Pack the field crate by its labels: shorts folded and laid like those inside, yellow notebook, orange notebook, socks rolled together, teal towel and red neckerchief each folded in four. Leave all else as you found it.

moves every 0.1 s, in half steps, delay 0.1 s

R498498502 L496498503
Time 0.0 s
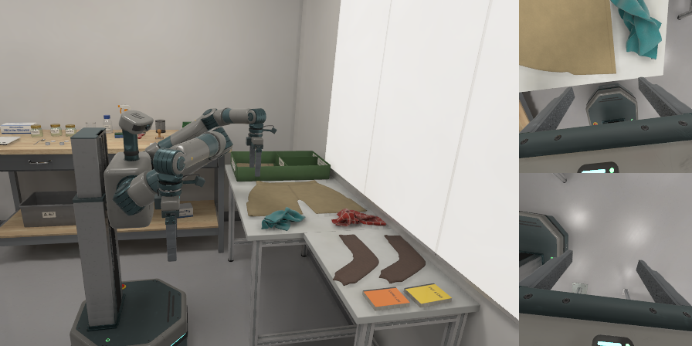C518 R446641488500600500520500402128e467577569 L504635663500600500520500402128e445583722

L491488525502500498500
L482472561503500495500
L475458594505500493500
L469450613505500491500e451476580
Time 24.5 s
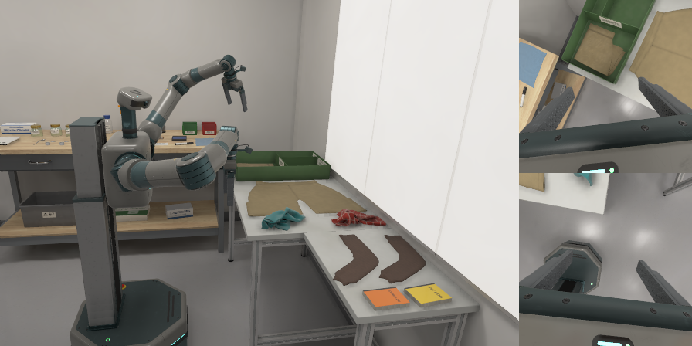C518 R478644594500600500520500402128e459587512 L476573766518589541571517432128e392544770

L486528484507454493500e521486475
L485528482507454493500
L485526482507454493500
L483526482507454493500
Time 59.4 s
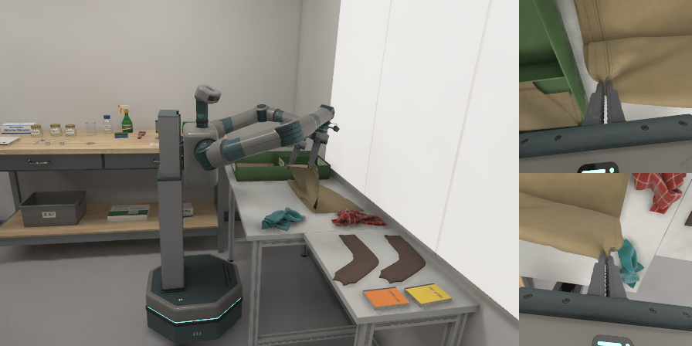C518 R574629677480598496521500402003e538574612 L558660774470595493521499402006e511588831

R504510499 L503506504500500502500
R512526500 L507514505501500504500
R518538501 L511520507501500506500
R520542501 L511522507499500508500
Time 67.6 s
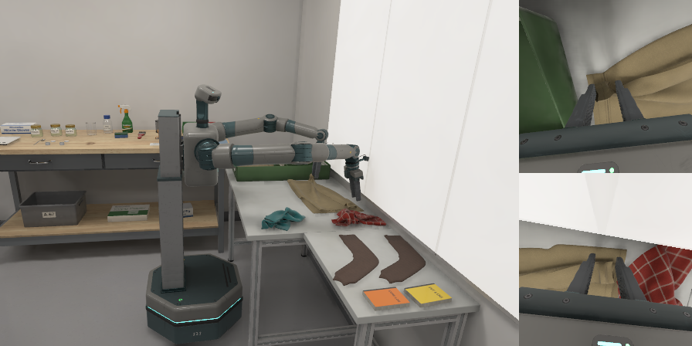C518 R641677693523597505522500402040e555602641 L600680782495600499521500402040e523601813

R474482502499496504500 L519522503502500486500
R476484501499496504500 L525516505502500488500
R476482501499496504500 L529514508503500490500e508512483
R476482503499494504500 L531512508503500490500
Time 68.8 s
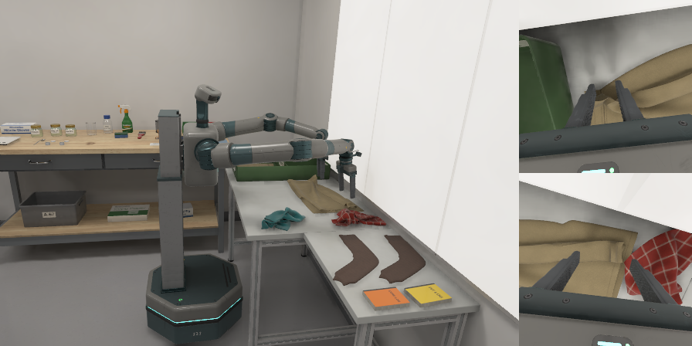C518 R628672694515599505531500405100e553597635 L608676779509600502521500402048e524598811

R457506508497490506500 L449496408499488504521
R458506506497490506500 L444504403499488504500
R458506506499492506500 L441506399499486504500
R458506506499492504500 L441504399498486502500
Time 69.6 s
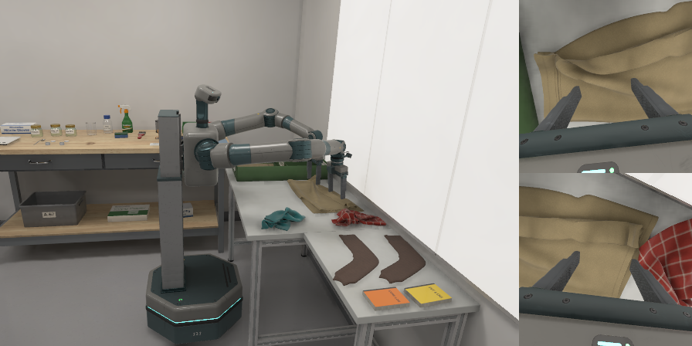C518 R614675697509600504541500409100e552596630 L590675747506600502534500406100e525590802

hold
hold
R496498503
hold
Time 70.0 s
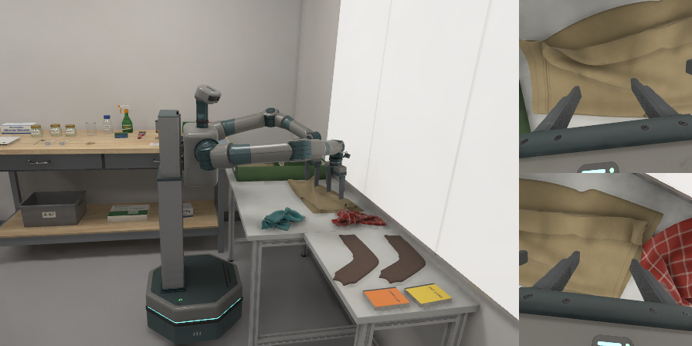C518 R613675697508600504542500409100e552597630 L589675744505600502535500407100e525590801

hold
R500512502 L500512502
R501528506 L504528501
R503542508 L506542501
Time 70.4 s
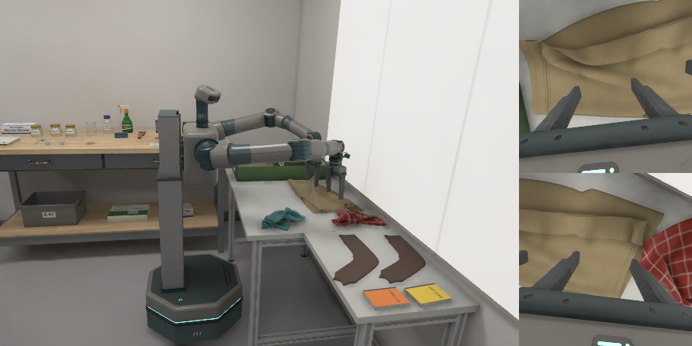C518 R613677697508600504542500409100e552598631 L589677744505600502535500406100e525591801

R503546508 L506548503
R505546507e509526521 L504548501
R505544507 L506544503
R515530508501500496500 L515530506501500496500
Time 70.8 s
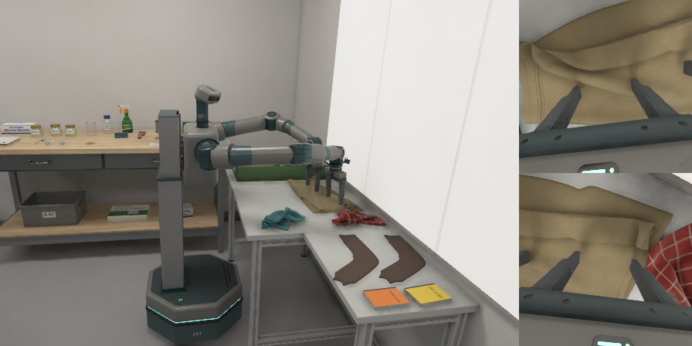C518 R614684698508600504542500409100e553601632 L590684745505600502535500406100e526595801

R525516509503502494500 L528516510501498494500
R534504509505504489500 L534504511503498492500e507508481
R536498509505506489500 L538500513503498492500
R536496509505506489500 L540496513503500492500
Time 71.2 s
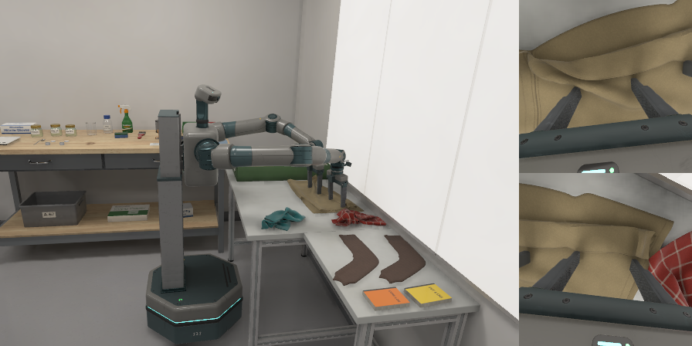C518 R618687699511599505541500409100e554603634 L595687746508600503536500407100e527598799

R538496509505504489500 L540496515503500492500
R538496511505504489500 L538498515503500492500
R538496511505504489500 L538498515503498492500
R538496511503506490500 L538496513503498492500
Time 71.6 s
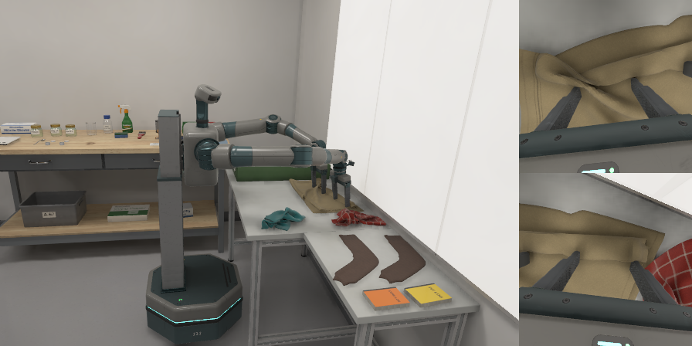C518 R625687701517598507538500408100e554605636 L602687748512599504536500407100e528599796

R536496509505506489500 L540496513505498491500
R536496509504506487500 L540496513505500489500
R534496509504506487500 L538498513505500489500
R534496509504506485500e502502516 L538498513503500490500
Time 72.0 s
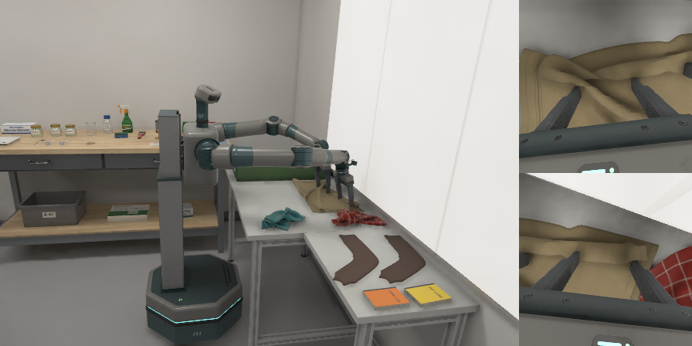C518 R632687702523597509535500406100e555606638 L609687750516598507537500407100e529601793

R534496509504506487500 L538498515503500490500
R534496509504506487500 L538498515503500490500e509514475
R534496509504508487500 L538498513505500491500
R533496507504508485500 L538496513505500491500
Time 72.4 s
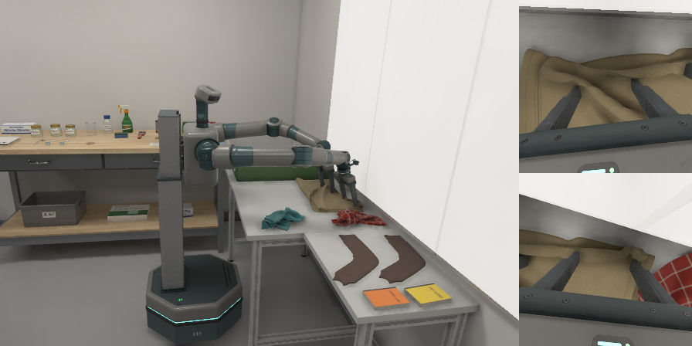C518 R638687704530595510532500405100e555606639 L616687752522597508537500407100e530602791

R531496508504508485500 L538496513505500489500
R531496508504508485500 L538496515505500489500
R527492508504506487500 L534492511503502490500
R513474504501504494500 L515474508501502494500
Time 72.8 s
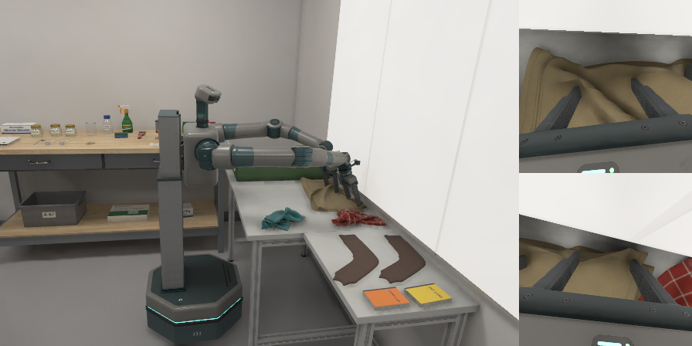C518 R643687705538592511527500404100e555607641 L622687754526596511537500407100e531604787

R492452499500502500500 L494454503500504500500
R477434497499502504500 L475436497498506502500
R469432494499500506500 L469430496499506504500e492458513
R475450497499500506500 L475448495
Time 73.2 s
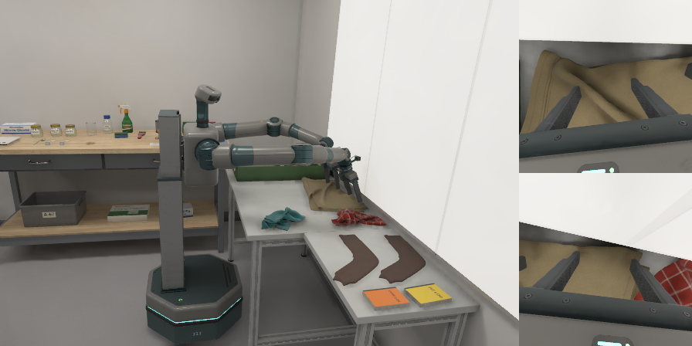C518 R643680705539592510526500403100e555604640 L622680754527596510535500406100e530601788

hold
R494492501
hold
hold
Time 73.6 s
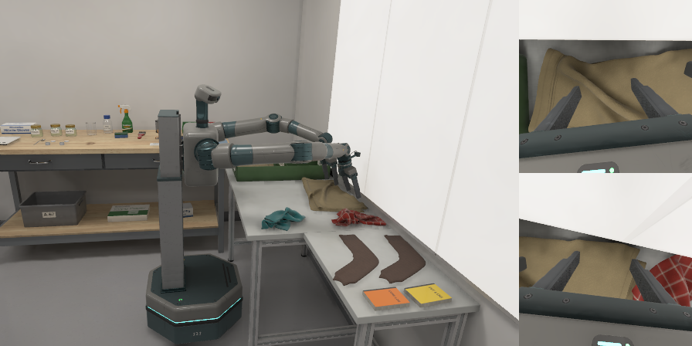C518 R641675704536593510526500403100e554601639 L620675753526596510534500406100e529596790

hold
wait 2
L498498502
hold
hold
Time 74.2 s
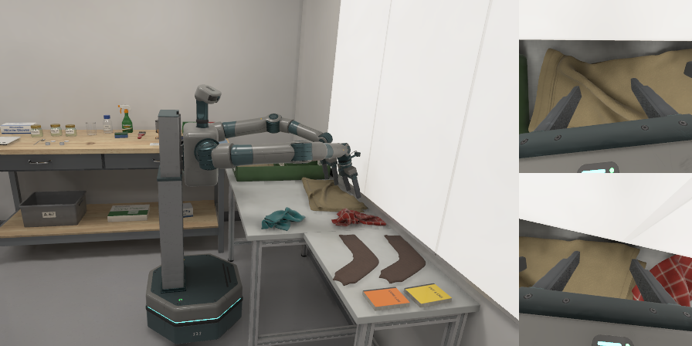C518 R641675704536593510526500403100e554601639 L620675753526596510534500406100e529596790

hold
R473472494499502504500e498480498 L473472512498502502500
R447448485497504510500 L450448521497506505500
R427424480496506515500 L432426532497508506500
R416420477496506515500 L424420533497508508500
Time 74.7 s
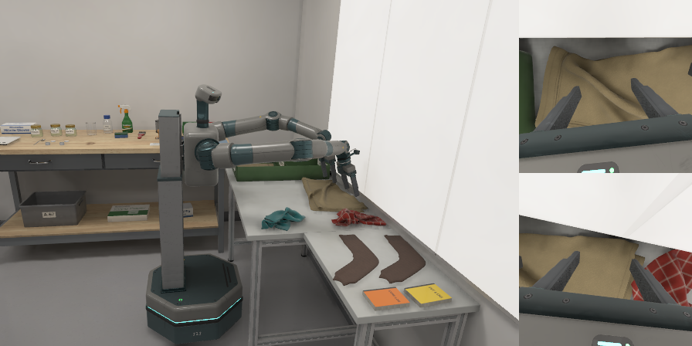C518 R635669702533594508524500403100e553595636 L615669756525597508532500405100e526590797

R416420477494506517500 L424420531497508508500e466444561
R416424477494506517500 L423424529497508508500e464444558
R408434477496504517500e482456470 L415436526497508510500
R396446476496502517500e476458459 L402448522497506510500
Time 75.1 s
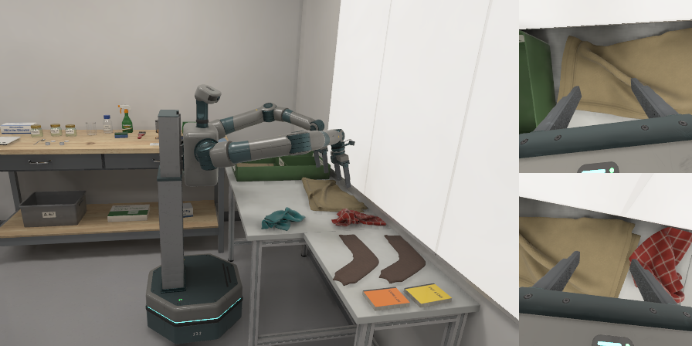C518 R621656699525597505521500402100e549587630 L602657761521598506527500404100e520580808

R387456473496500515500e475464453 L393456517498506512500
R383460474496500515500e475468453 L389460516498506512500
R383462474496500515500e476472455 L389462516496506513500
R383462474496500515500e476476457 L389462516496506513500
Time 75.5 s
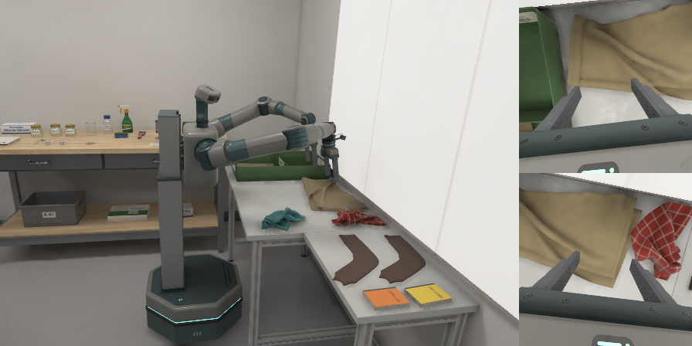C518 R605650695519598504521500402100e546581623 L587650764516599504524500403100e514574816

R381464474496500517500e474476459 L389462516496506513500
R387464475496500515500e475478463 L395464513498506512500
R419474483498500512500e483484476 L424474509
R454484490 L458484506
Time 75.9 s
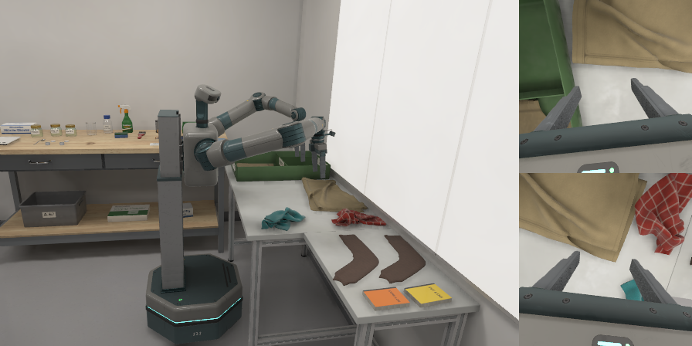C518 R586644691511599502521500402100e541577615 L570645766511599502521500402100e506569826

L484494502
hold
hold
hold
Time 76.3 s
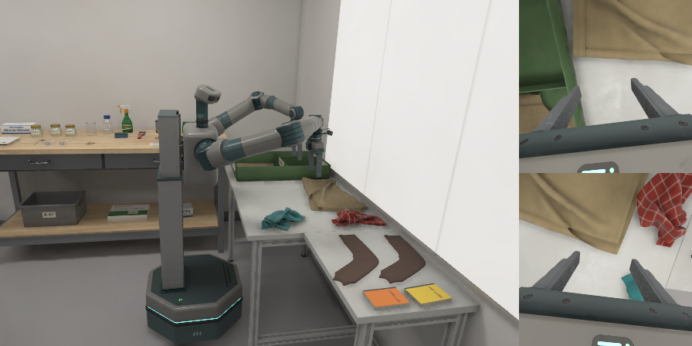C518 R583644691509600502521500402100e539575613 L567644767509600502521500402100e503568828

hold
R505526509500504502500 L520526499500504502500
R515554518501510504500 L544554498499510504500
R519576524499512504500 L562578497499512506500
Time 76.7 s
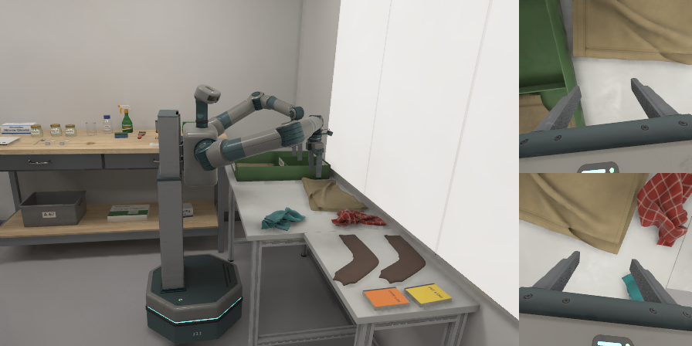C518 R584647692508600502519500402100e541577615 L569647767508600502519500402100e506571827

R524582527499514506500 L568584498499514506500
R520582527499514504500 L566582497499514504500
R520580527501514504500e528540542 L566580497501514504500e550566457
R520582527501514504500 L566580497501514504500e550566451
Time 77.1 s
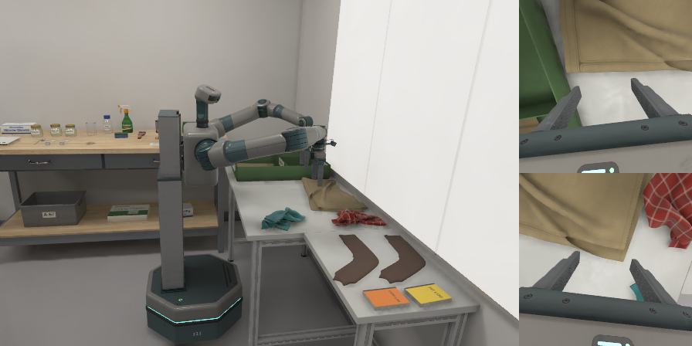C518 R587659696505600500512500401100e545582619 L580659766504600500512500401100e513579823

R520582526501514506500 L568582496501514504500e550566442
R520582527499514506500 L568584498499514504500
R520580526499514504500 L564582499499514504500
R513572518 L544572500
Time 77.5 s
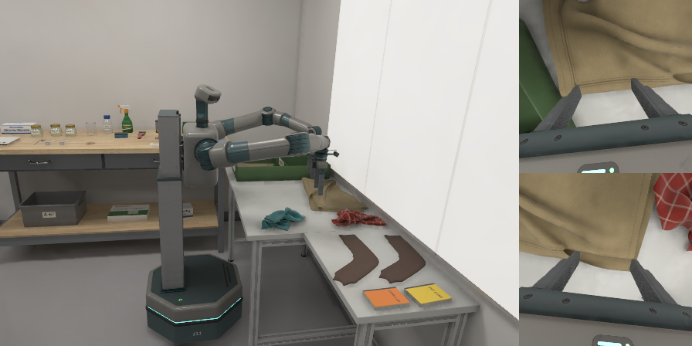C518 R591673700501600500503500400100e549589626 L591673765500600500503500400100e520590814

R505560509500506500500 L522562499
R501552504 L506554499
R498548502 L500548500
R498538500 L498538500
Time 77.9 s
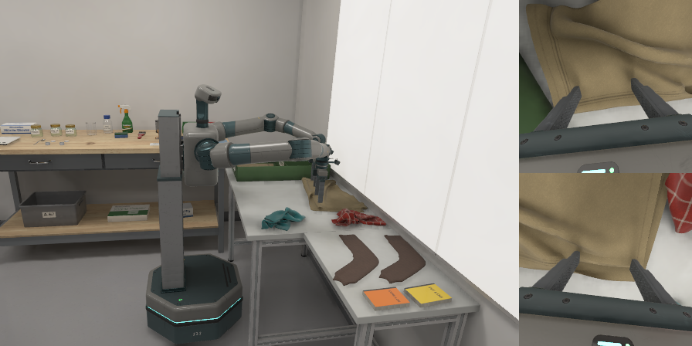C518 R593684702500600500500500400100e552596629 L596684765499600500500500400100e524599810

R498526500 L498526500
R498516500 L498516500
R498510500 L498510500
hold
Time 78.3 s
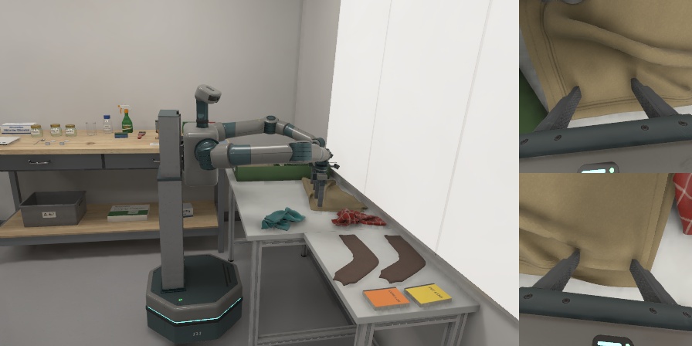C518 R593689702500600500500500400100e552599630 L596689765500600500500500400100e525603810

R498502500
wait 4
R498500500
hold
hold
R498500500 L494500501
R496500499500498500500 L492500499
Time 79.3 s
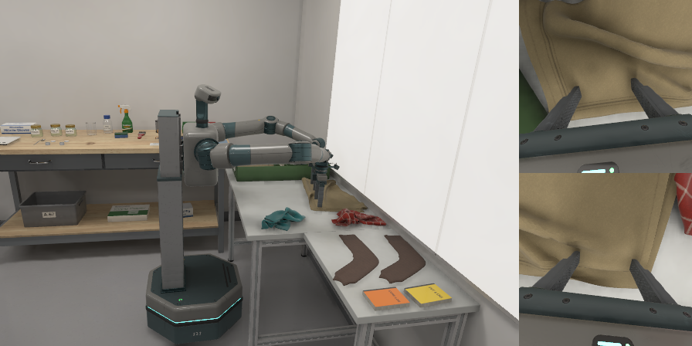C518 R593689702500600500500500400100e552600630 L596689765500600500500500400100e525603809

R492500497 L486500498500498500500
R485500496500496500500 L477500497e497494506
R481500495500496500500 L469500494500496500500e493488511
R477500493500494500500e497494492 L463500493500494500500
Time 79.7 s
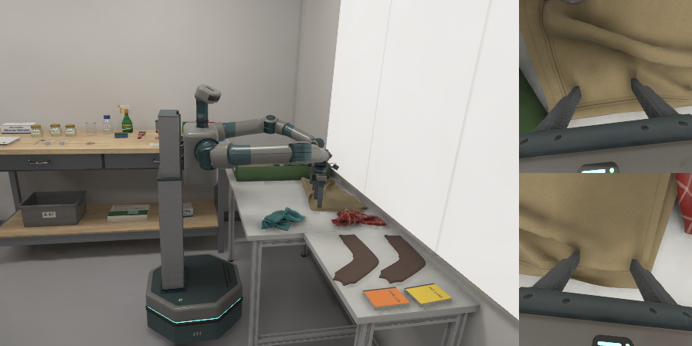C518 R592689701500600500501500400100e552599629 L594689765500600500501500400100e525602810

R471500492500492500500 L456502492500492500500
R466500491500492500500 L450500491498492500500
R464500489500490502500 L442500490498490500500
R460500487500490502500 L436500489498490500500
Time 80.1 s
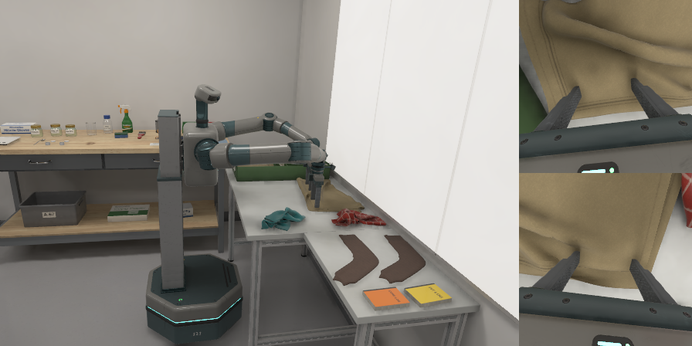C518 R587689700501600500506500400100e551598627 L587689763501600500505500400100e523599814

R456500488500490502500 L432500487500488502500
R452500489500488500500 L427502486500488502500
R452500489500488500500 L423500485500488502500e485482522
R450500487498486500500 L419500485498488502500e483482525
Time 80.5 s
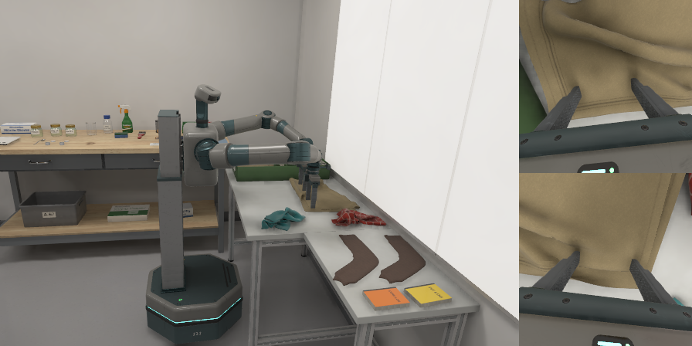C518 R581689698501600500512500401100e550598622 L577689761501600500512500401100e520596819

R446500489498486502500 L415500486498486502500e483480523
R442500488500486502500 L415502486498486502500
R431500483 L411502482
R418500479e488494473 L406502479
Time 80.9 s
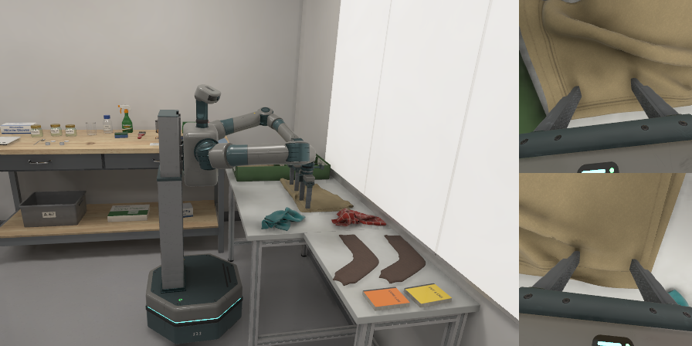C518 R572689696500600500519500402100e548597619 L563689759501600500519500402100e517592824

R408500477e486490472 L404500475
R406502475 L404500475
R406502475 L406502475
R410500476 L410502476e494486503
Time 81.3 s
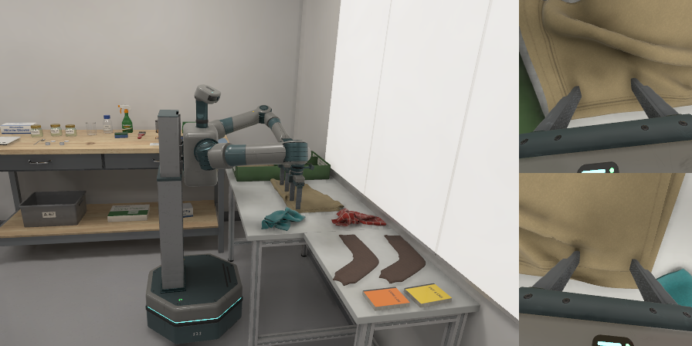C518 R558689693501600500521500402100e546595613 L548689755501600500520500402100e514589826

R414502478 L416502477
R418502479 L418500479
R425502480 L425502480
R431502481 L431502481
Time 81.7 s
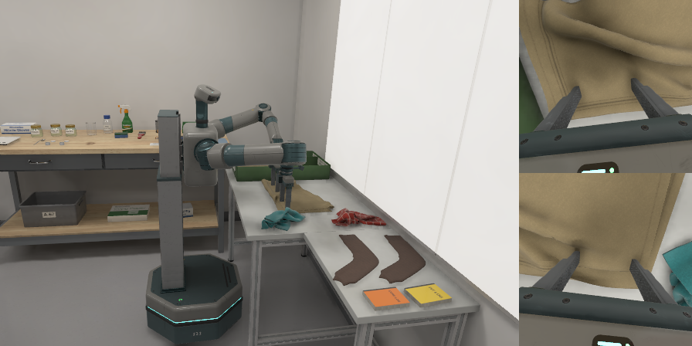C518 R544689689501600501521500402100e544595609 L534689752501600500520500402100e513586826

R439502482e495498491 L439502484
R445502485 L447500485
R454502488 L456500488
R462502491 L464502491500500500500
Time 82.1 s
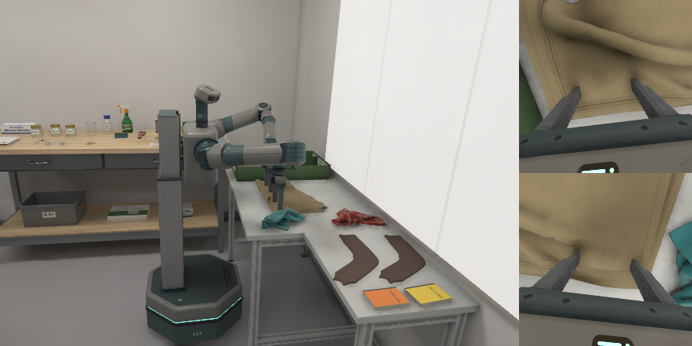C518 R535689687501600501521500402100e543594607 L525689749500600500520500402100e513585825

R473502494 L473502494
R481502495 L481502495
R488502498
hold
